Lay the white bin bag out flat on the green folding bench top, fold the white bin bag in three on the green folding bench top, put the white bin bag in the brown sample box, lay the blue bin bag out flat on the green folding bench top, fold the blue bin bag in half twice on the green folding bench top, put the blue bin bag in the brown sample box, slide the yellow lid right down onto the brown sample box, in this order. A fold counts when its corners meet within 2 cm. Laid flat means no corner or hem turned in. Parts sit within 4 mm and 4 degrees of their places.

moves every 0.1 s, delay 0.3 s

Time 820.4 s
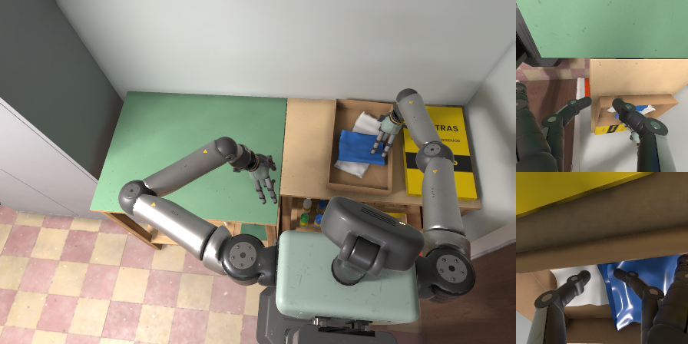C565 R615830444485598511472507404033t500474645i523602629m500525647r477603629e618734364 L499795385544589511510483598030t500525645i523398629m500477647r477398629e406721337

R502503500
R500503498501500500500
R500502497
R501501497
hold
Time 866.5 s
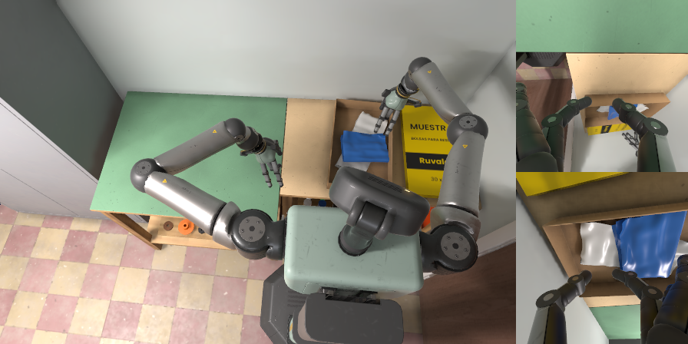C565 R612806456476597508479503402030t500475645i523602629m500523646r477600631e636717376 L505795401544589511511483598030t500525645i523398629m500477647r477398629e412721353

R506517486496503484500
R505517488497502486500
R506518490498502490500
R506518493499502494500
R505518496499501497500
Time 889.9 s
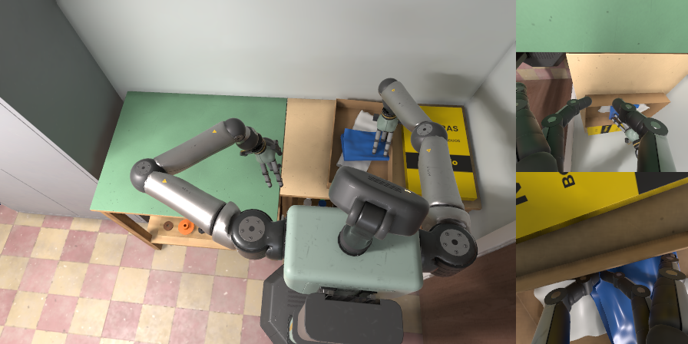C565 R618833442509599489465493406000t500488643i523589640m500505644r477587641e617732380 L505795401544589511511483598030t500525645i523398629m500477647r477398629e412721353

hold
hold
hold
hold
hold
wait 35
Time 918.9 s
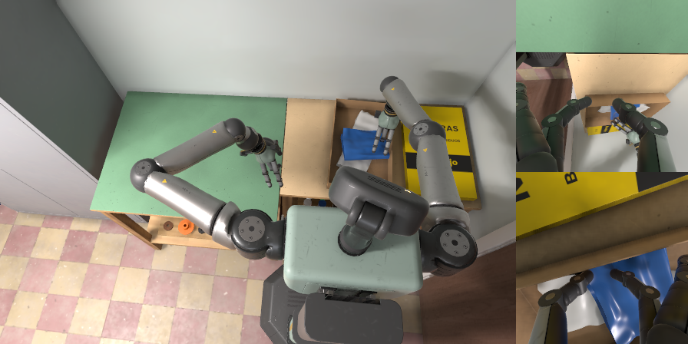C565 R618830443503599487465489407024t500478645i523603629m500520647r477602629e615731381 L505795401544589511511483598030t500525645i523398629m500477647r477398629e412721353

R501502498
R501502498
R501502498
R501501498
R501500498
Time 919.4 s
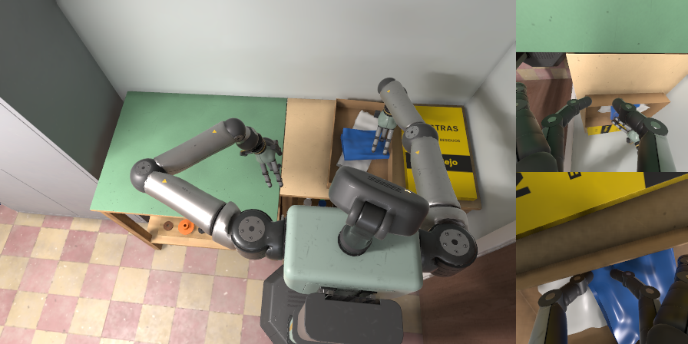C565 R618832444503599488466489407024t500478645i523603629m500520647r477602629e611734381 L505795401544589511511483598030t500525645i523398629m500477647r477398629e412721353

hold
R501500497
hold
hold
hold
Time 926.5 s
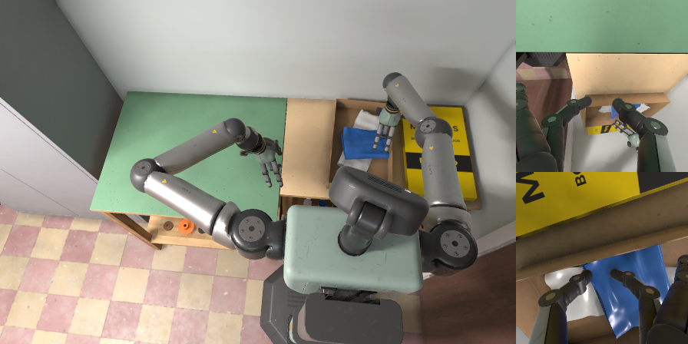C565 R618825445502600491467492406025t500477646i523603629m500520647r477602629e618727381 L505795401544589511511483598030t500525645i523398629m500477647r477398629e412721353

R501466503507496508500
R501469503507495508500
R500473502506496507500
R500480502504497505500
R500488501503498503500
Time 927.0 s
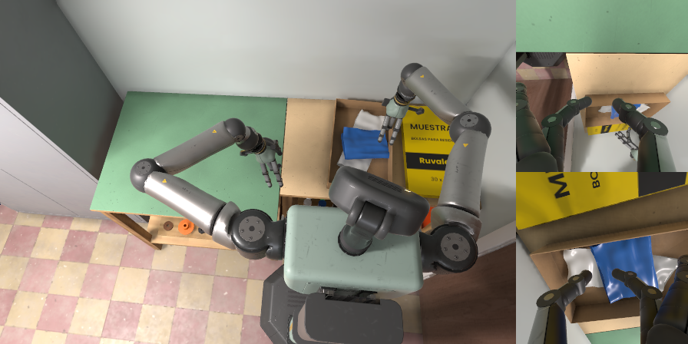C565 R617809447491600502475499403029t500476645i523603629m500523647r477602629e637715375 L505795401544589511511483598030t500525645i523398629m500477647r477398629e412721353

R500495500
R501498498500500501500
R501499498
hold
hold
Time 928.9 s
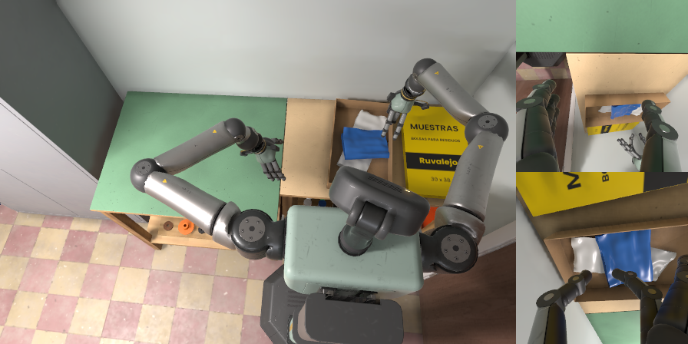C565 R617802448484598507479503402029t500476645i523603629m500523647r477602629e644710371 L505795401544589511511483598126t500573646i523425646m500427647r477425647e412721353

Rt500468505i500483512m500529504r500483512
Rt500455500i500476515m500543500r500477515
Rt500460496i500478512m500535497r500478512
Rt500473494m500523496
Rt500487496m500512497
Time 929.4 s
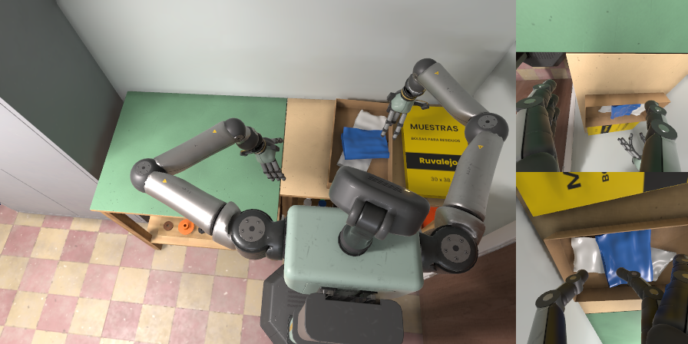C565 R617802448484598507479503402042t500470647i523599632m500530649r477599632e644710371 L505795401544589511511483598126t500576645i523426646m500426647r477426647e412721353

Rt500494498
hold
R500499499501499500500 L501499500t500497500i500504500m500503500r500503500
R499499499501497500500 L503500501501501501500t500493500i500507500m500506500r500507500
R498500500501494499500 L506500503502503502500t500491500i500510500m500509500r500509500
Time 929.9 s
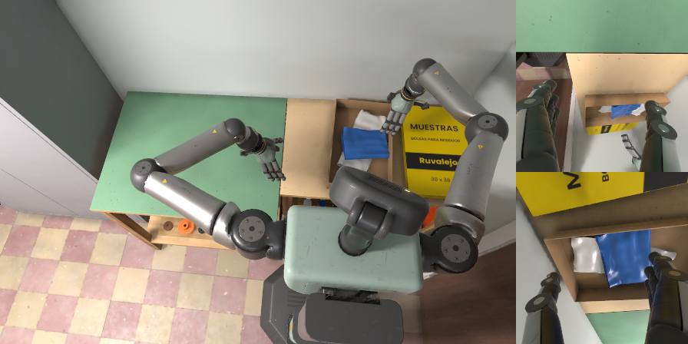C565 R617802448484598507479503402126t500426645i523575646m500573647r477574646e644710371 L505795401544589511511483598126t500576645i523426646m500426647r477426647e412721353

R496500501502490499500 L509500507502505502500t500490500i500510500m500510500r500510500
R494500502503486499500 L511501510503507503500t500491500i500510500m500511500r500510500
R494500502504484498500 L513502511504508504500t500492500i500510500m500511500r500511500
R494499502504483498500 L515502511504508504500t500494500i500511500m500510500r500511500
R493499503504483498500 L515501511504508504500t500494499i500512500m500511499r500511499
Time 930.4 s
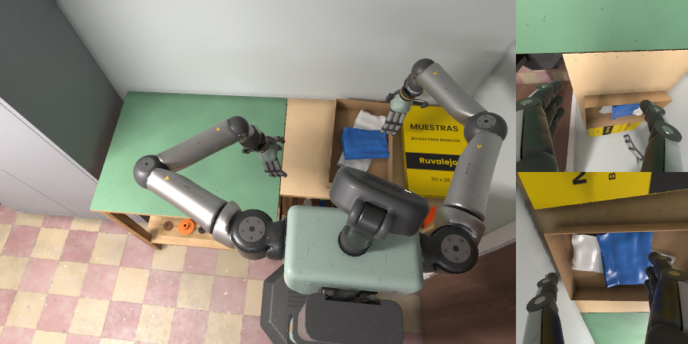C565 R616802448484598507488505401126t500424645i523575646m500574647r477574646e644710372 L507795403542590511515481597113t500567645i523437647m500436647r477436647e414720357

R493499503504482498500 L514501512505508504500t500493499i500511500m500511499r500511499
R494500502504483498500 L514501512505508504500t500492499i500505500m500504500r500504500
R493500502504483498500 L514501512504508504500t500491500i500504500m500504500r500504500
R493500502504483498500 L514501512504508504500t500491500m500503500r500503500
R493499502504483498500 L515501512505508504500t500501500r500503500
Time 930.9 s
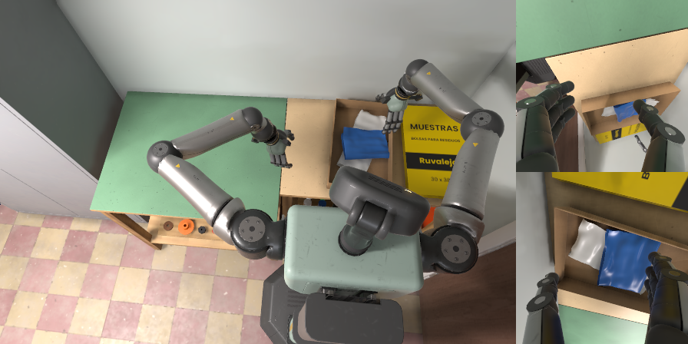C565 R612802451485598509521512403126t500424645i523575646m500574647r477574646e641708373 L514797410537592511532476592086t500556645i523453647m500453646r477452646e423720368

R494500502504482498500 L515502512505508504500t500501500m500501500r500501500
R493500503504482498500 L514502512504508504500t500499500
R493500503504483498500 L514501512504508504500t500498500
R493499502503483498500 L514501512505508504500t500495500i500502500m500502500r500502500
R494499502503482498500 L514502512505508504500t500498500i500501500m500501500r500501500
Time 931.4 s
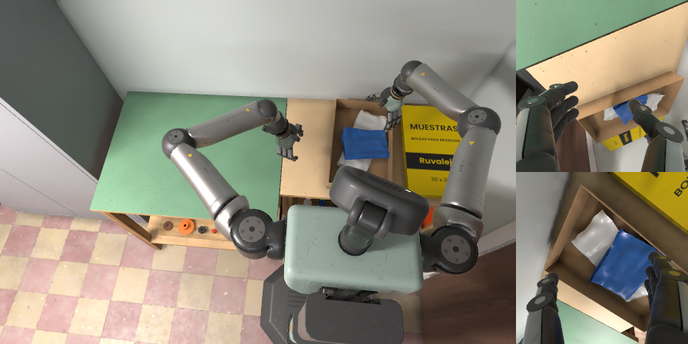C565 R609802453485598511552518417126t500424645i523575646m500574647r477574646e638707374 L522798418532594513548472583076t500550645i523456647m500457646r477457646e433719377

R494500502504483498500 L514502511504507504500t500499500
R493500502504483498500 L514501511504507504500t500496500i500502500m500502500r500502500
R493499502504483498500e494504503 L515501512505508504500t500499500i500499500m500499500r500499500
R493499503504483499500 L514501512505508504500i500500499m500500501r500500501
R493500502504482499500 L514501512504508504500t500499500i500499500m500499500r500499500
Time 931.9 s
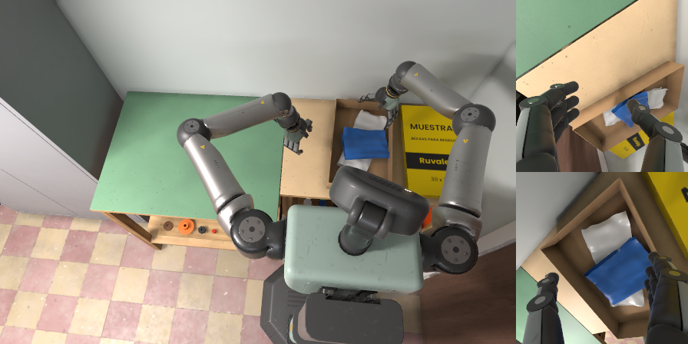C565 R605803455484598512577520440126t500424645i523575646m500574647r477574646e635705375 L529800425527595516562470573072t500547645i523457647m500457646r477457646e444718384

R494500502504483498500e492506504 L514501512504508504500
R494500502504483498500 L514502511505508504500
R493500502504483498500 L514502511505508504500
R493499503504483498500e490504504 L514502511504508504500
R493499503504483498500e491506504 L514501512504508504500
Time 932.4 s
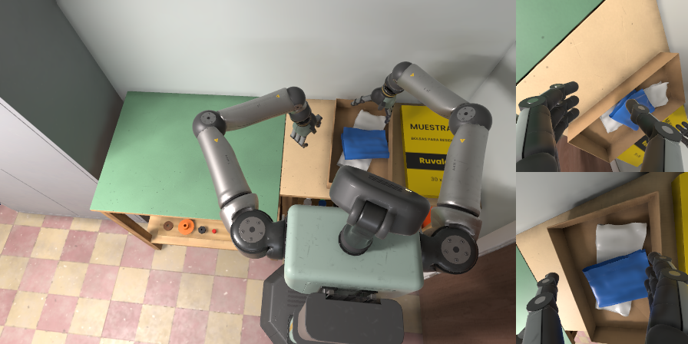C565 R601803457483598514593521470126t500424645i523575646m500574647r477574646e632706376 L537801433522596519575471560070t500546645i523457646m500457647r477457647e456716390

R493500502503483498500e490505504 L514501512504508504500
R493500502504482498500 L514501512505508504500e524496505
R493500502504483498500 L513501511505508504500e522497504
R494499502503485498500 L511501509504507503500e520497503
R495499501502488499500 L509501507503506502500e515500502
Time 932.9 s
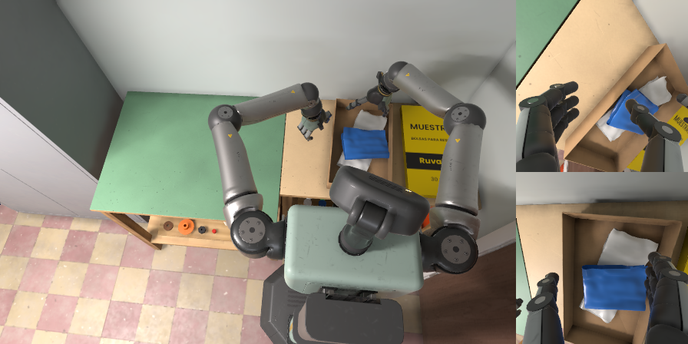C565 R597803459481597515598518504126t500424645i523575646m500574647r477574646e629707377 L545802440518596523585473545070t500545645i523457647m500457646r477457646e467715393

R497499500502492499500 L506500505502504502500
R498499500502496499500 L503500502501502501500
L501500500
hold
hold
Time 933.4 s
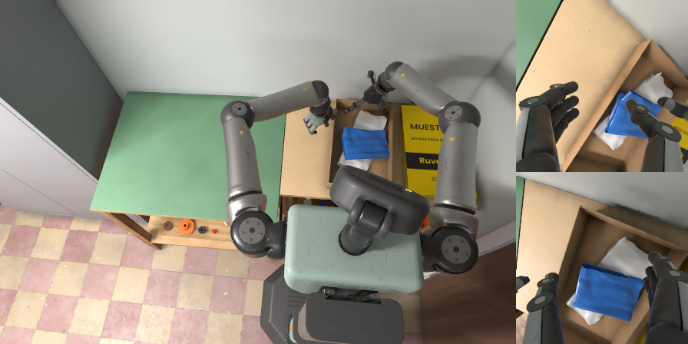C565 R594804461480597515594515531126t500424645i523575646m500574647r477574646e626706378 L550803446516595527592476532070t500545645i523457647m500457646r477457646e476714394

hold
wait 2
B496505495
B487515487
R498498497500500500500 B478526478
B471535471
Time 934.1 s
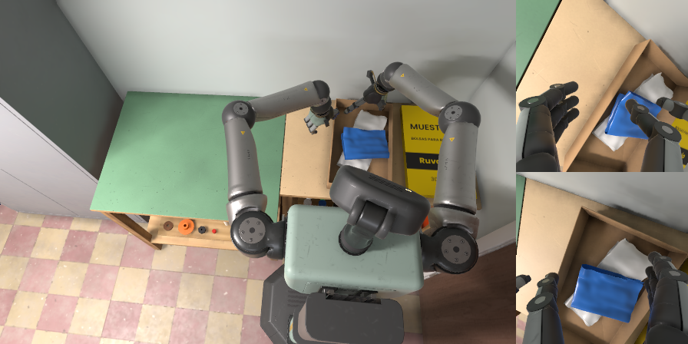C565 R594804461480597516594514532126t500424645i523575646m500574647r477574646e626706378 L551804446516595527592476531070t500545645i523457647m500457646r477457646e476714395

B466542465
B463545462
B463544462
B466541464
B471535470
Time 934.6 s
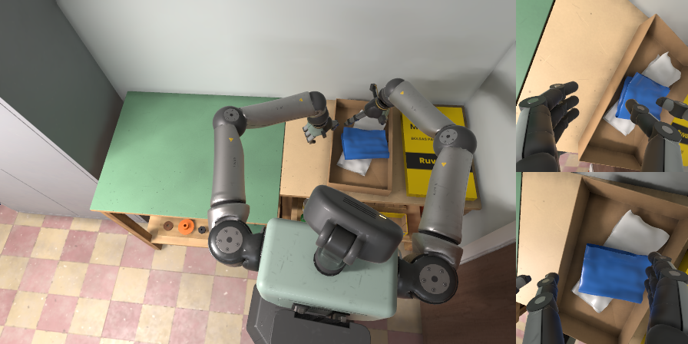C565 R593803445482597517596514523126t500424645i523575646m500574647r477574646e618705360 L549803434518595526594476523070t500545645i523457647m500457646r477457646e469714390

B479525478
B487515487
R503501499 L503500500 B497504495
B508494495
B518487488
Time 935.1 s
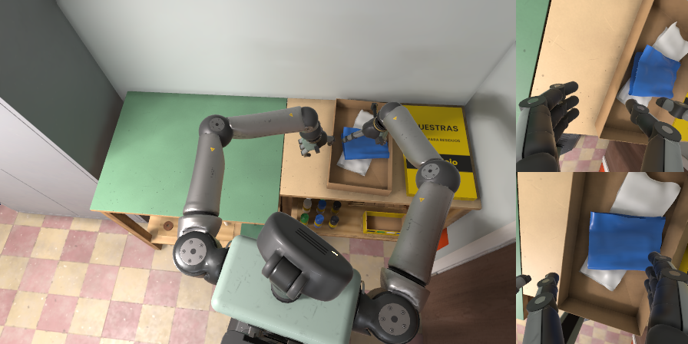C565 R589803423484597519598514511126t500424645i523575646m500574647r477574646e603706336 L543803418522595523596475511070t500545645i523457647m500457646r477457646e461714384

B526481481
B534476475
B540472471
B543469468
B545467467
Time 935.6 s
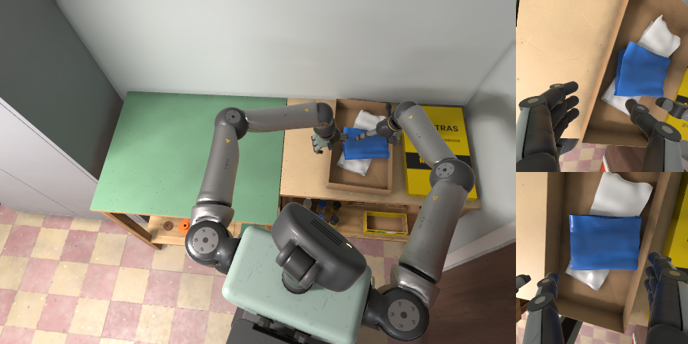C565 R605804424485597520599514506126t500424645i523575646m500574647r477574646e612706336 L559804422523595522597476506070t500545645i523457647m500457646r477457646e472714389

B543468469
B541470470
B535475474
B528480479
B520486485
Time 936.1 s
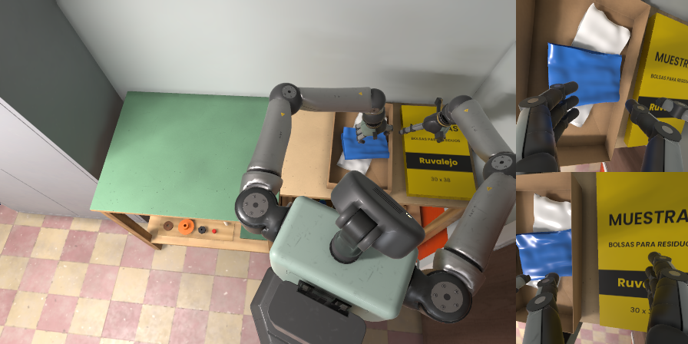C565 R649804427487597522599514494126t500424645i523575646m500574647r477574646e644706338 L603804430525595519597476495070t500545645i523457647m500457646r477457646e511714408

B510493493
hold
hold
hold
hold
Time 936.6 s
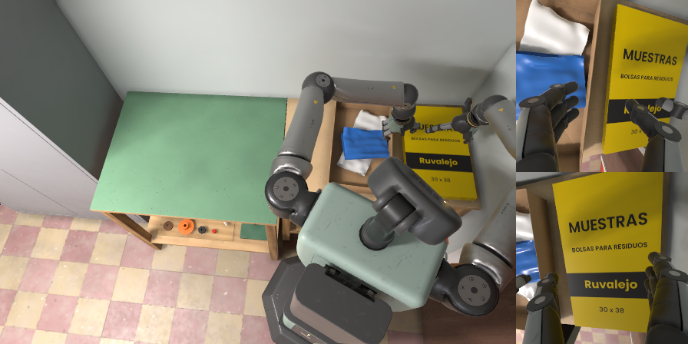C565 R670804426488597522598515488126t500424645i523575646m500574647r477574646e663705337 L625804431525595518596476489070t500545645i523457647m500457646r477457646e534714417

hold
hold
hold
hold
hold
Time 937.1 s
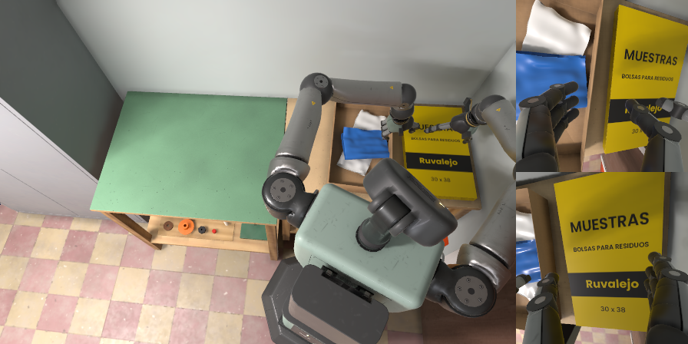C565 R669804426489597522598514488126t500424645i523575646m500574647r477574646e662706337 L624804431526595518596476489070t500545645i523457647m500457646r477457646e534714416

L500499499
R503501498 L503501499
R506502497 L507502497
R512504496 L514504496
R518506495 L521506494
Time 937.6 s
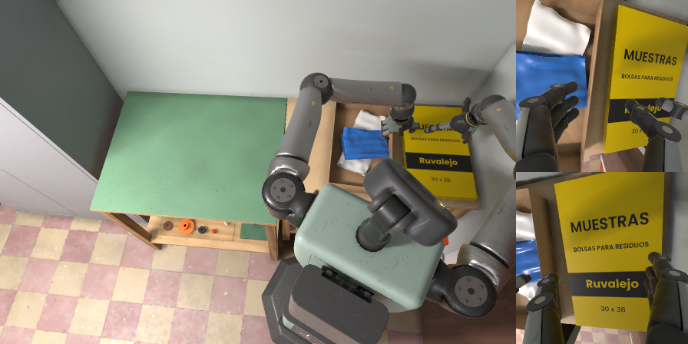C565 R669804426489597522598514488126t500424645i523575646m500574647r477574646e663706337 L624803431526595518596476489070t500545645i523457647m500457646r477457646e534714416

R522508494 L525508493
R524509493 L527509493
R522511494500499500500 L524511493
R516513495 L518513495
R510516496 L511516497
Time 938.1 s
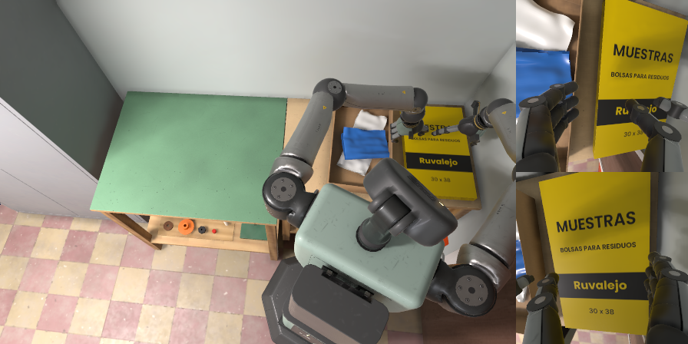C565 R679807424489597522598514488126t500424645i523575646m500574647r477574646e664709337 L634807429526595518596476489070t500545645i523457647m500457646r477457646e544716413

R505519498 L505519498
R501520499 L501520499
R499519499 L499520499
R499517498 L499517500
R499516498 L499516499
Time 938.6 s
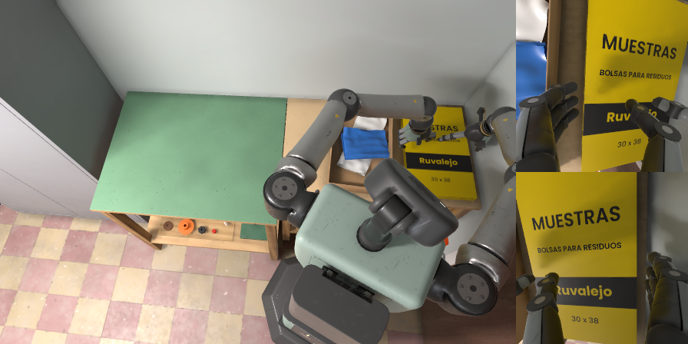C565 R686817423488597522598515490126t500424645i523575646m500574647r477574646e663717338 L642817427526595518596476489070t500545645i523457647m500457646r477457646e554722407

R498514499 L500514499
R497512498 L501512499
R497507499 L502507499
R495504499 L503503498
R494502498 L503502498
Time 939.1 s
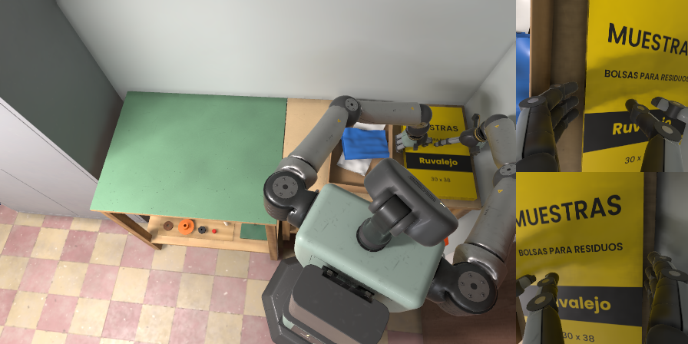C565 R686827423488597522598515490126t500424645i523575646m500574647r477574646e661725340 L643826428526595518596476489070t500545645i523457647m500457646r477457646e556728405

R494500498 L504501498
R495499499 L503500499
R495499499 L502500499
L502500499
R496499499m500498501r500497501 Lr500503501
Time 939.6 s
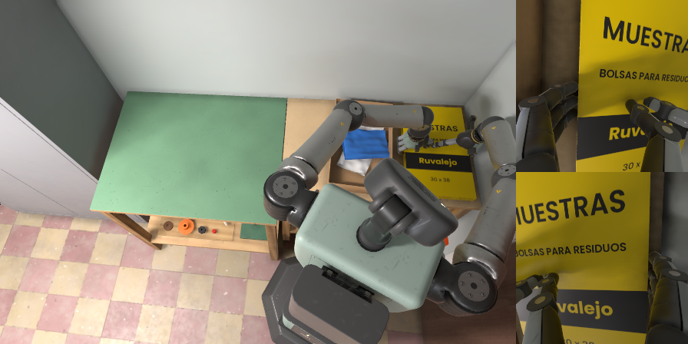C565 R684829423488597522598514490126t500424645i523575646m500575646r477576646e660726340 L645828427526595518596476489071t500545645i523457647m500456646r477455646e559730403

Ri500498501m500497501r500496502 Li500501500m500502501r500504501
Rr500495502 Lm500503501r500505501
Rm500496501 Lr500506500
Ri500497501r500494502 Li500502500m500504500
Rm500496501 Lr500507500
Ri500497502m500496502r500494503 Lm500504500
Rm500496502 Li500502500m500504500r500507500
R496496499r500494503 L501496498
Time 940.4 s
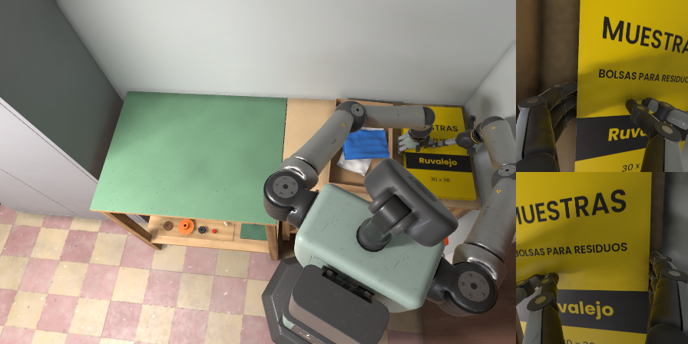C565 R684829423489597522598514489126t500424645i523575646m500575646r477576646e660726340 L646829427525595518597477489071t500545645i523456647m500456647r477455647e560731402

R496492499i500497501r500493503 L501492498m500505500r500508500
R495486499i500497501m500496502 L501486498
R495481499m500496502r500493502 L501480498
R495474499 L501473499i500502500m500505499r500508499
R494471499r500493502 L500469499
R492468499i500497500r500493502 L498466499r500508499
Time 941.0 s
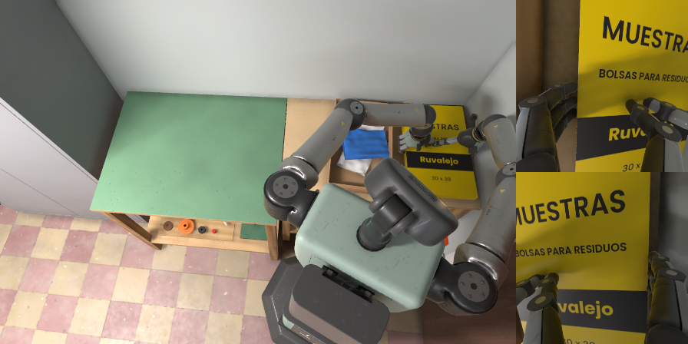C565 R684826423489597522598514489126t500424645i523574647m500575646r477575646e661724340 L646826427525595518597477489071t500545645i523457647m500456647r477455647e559729403

R487469499m500495501 L494467499
R478473500500501501500 L485472500r500508500
R469481501 L476480501500501499500m500504500
R459489503i500498501r500493503 L466488503r500509500
R453494504500501500500 L460493505500501499500i500501500
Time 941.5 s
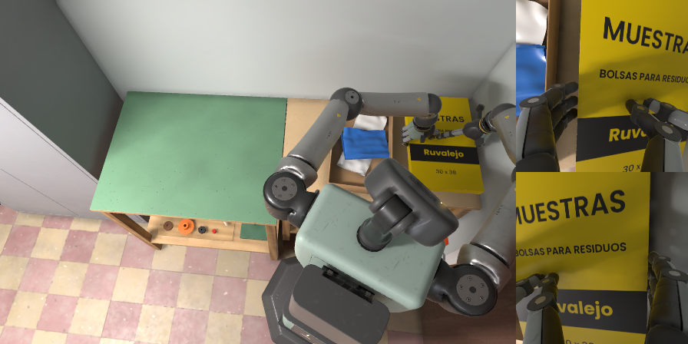C565 R682810423489597522598514489126t500424645i523573646m500574647r477574646e664712337 L643810427525595518597476489070t500545645i523457647m500457646r477456646e555720406

R450497503 L458496505499501499500
R451497503500501501500i500498501m500496502 L458496504499501499500
R451497503 L458496504500502499500
R450497503500501501500i500498501m500496502 L457496504
R451498503r500492503 L458496504500501499500r500510500
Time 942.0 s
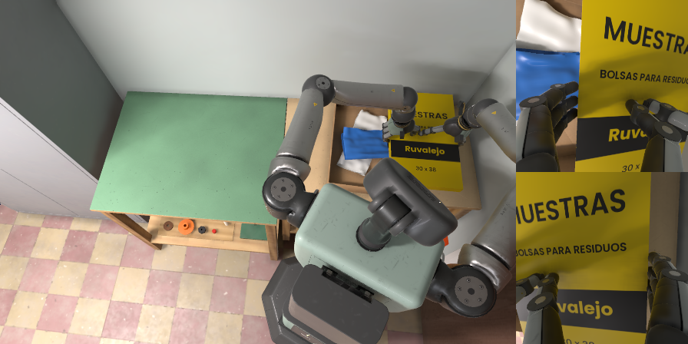C565 R664806424490597523598513487126t500424645i523574646m500574646r477574646e664704336 L625806429526595518596476487070t500545645i523458647m500457646r477456646e536715416

R450498503500501501500 L458496504499501500500
R451498503500502501500i500498501 L458496504499502500500i500501500e460494502
R451498502 L458496504i500499500m500504501e458495500
R454498502 L461497503500501499500
R459499503500501501500 L466498503
